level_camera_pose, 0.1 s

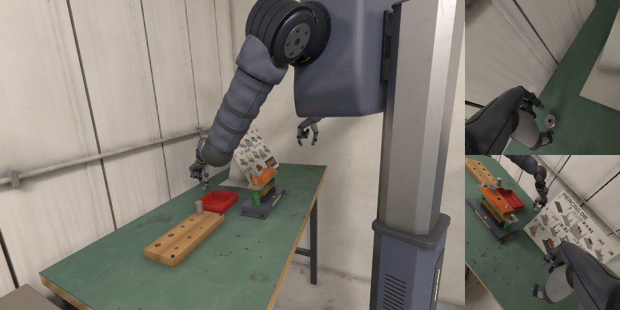R 337 193 1027, 0 100 0, -98 0 21, 23, tips 15 20 124, 15 73 126, 7 44 74, -10 41 66, -21 39 59. L -168 346 1011, 0 100 0, 53 0 -85, 27, tips 15 -18 124, 15 -76 125, 6 -43 74, -10 -40 67, -22 -39 59. Base. Camera 1206, -2 21 98, 100 8 0
R584548507500600500402500521023t500500500i500500500m500500500r500500500l500500500 L458586503500600500553500415027t500500500i500500500m500500500r500500500l500500500 B500500500

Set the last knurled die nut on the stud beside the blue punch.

Rt500499500i500500499r500499499 L458591503500600500554500416026
